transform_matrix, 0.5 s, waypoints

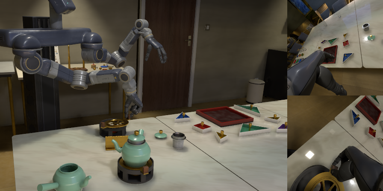R 405 139 86, -22 -30 -93, 36 86 -36, 1, tips 12 34 124, 16 57 125, 6 45 63, -10 43 56, -22 42 51. L 334 490 334, 0 0 -100, -100 0 0, 96, tips 15 12 123, 21 -106 124, 4 -106 125, -13 -107 122, -28 -104 102. Base. Camera 1258 -1009 606, -53 80 -27, 83 56 3
right matrix: -0.906 0.360 -0.221 0.405 0.415 0.859 -0.301 0.139 0.082 -0.364 -0.928 0.086; gripper: 0.001; thumb: 0.012 0.034 0.124; index: 0.016 0.057 0.125; middle: 0.006 0.045 0.063; ring: -0.010 0.043 0.056; little: -0.022 0.042 0.051
left matrix: 0.000 -1.000 -0.002 0.334 -1.000 0.000 -0.002 0.490 0.002 0.002 -1.000 0.334; gripper: 0.096; thumb: 0.015 0.012 0.123; index: 0.021 -0.106 0.124; middle: 0.004 -0.106 0.125; ring: -0.013 -0.107 0.122; little: -0.028 -0.104 0.102
base: 0.000 0.000 0.000

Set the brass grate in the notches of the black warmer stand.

right matrix: -0.821 0.489 -0.296 0.404 0.562 0.784 -0.264 0.139 0.103 -0.383 -0.918 0.088; gripper: 0.000; thumb: 0.020 0.064 0.110; index: 0.022 0.029 0.110; ring: -0.011 0.042 0.056
left matrix: 0.000 -1.000 -0.001 0.334 -1.000 0.000 -0.001 0.490 0.001 0.001 -1.000 0.334
